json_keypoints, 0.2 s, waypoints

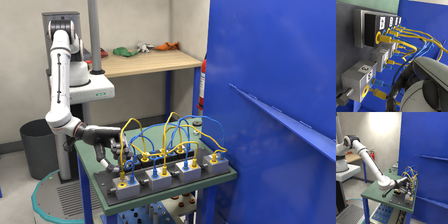R 885 -5 122, 87 14 -47, -15 99 0, 0, tips 26 55 155, 26 74 158, 9 64 88, -14 61 79, -31 60 71. Base. Camera 1834 -303 787, -82 40 -41, 43 90 2
{"arm": {"points": [780.3, -21.0, 177.9, 886.7, -14.5, 121.9, 883.6, 5.3, 121.9], "thumb": [25.7, 54.9, 154.7], "index": [26.4, 74.0, 157.9], "middle": [9.3, 64.2, 88.3], "ring": [-14.3, 61.4, 78.6], "little": [-31.4, 59.9, 71.5]}, "base": [0.0, 0.0, 0.000]}

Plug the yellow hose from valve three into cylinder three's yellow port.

{"arm": {"points": [785.7, -23.3, 175.1, 892.1, -17.0, 119.0, 888.9, 3.1, 119.0], "thumb": [25.8, 67.4, 148.4], "index": [29.4, 60.8, 149.5], "middle": [9.2, 64.1, 87.9], "ring": [-14.6, 61.8, 77.5], "little": [-30.8, 59.7, 71.4]}, "base": [0.1, 0.0, 0.000]}
